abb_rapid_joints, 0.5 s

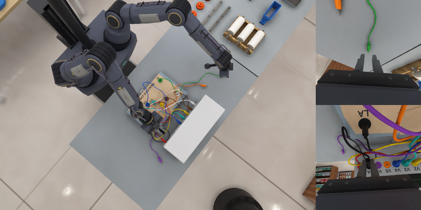R joints -48 59 -51 105 -39 -12 63, 607 -116 969, 70 -1 -71, 1 100 0, 11. L joints 13 57 -2 57 -35 46 39, 680 391 923, 28 20 -94, -57 82 0, 22. Torso joints 577. Base. Camera 617 -150 2131, -10 11 -99, 78 63 -1
T_ROB_R: MoveAbsJ [-48.4,59.3,-51.5,104.8,-38.6,-11.8,63.0], vmax, fine, tool0;
T_ROB_R: g_MoveTo 10.9;
T_ROB_L: MoveAbsJ [12.8,57.4,-1.6,56.6,-34.9,45.8,38.8], vmax, fine, tool0;
T_ROB_L: g_MoveTo 21.9;
Set_torso [577.2];
Set_base [0.0,0.0,0.0];

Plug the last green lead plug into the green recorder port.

T_ROB_R: MoveAbsJ [-45.8,58.4,-49.0,102.1,-40.4,-9.9,62.6], vmax, fine, tool0;
T_ROB_R: g_MoveTo 0.0;
T_ROB_L: MoveAbsJ [13.3,60.1,-2.4,56.6,-35.2,42.9,39.7], vmax, fine, tool0;
